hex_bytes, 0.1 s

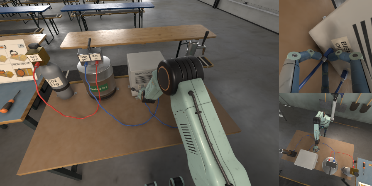R 24 685 620, -11 67 73, 81 -37 46, 20, tips 0 -20 133, 14 8 129, -17 9 133. Base. Head -10 48. Camera 755, 0 74 67, 100 0 0

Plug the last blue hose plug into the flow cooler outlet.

800800800800800800DD88008268007F17F38088237F4802800800800800800
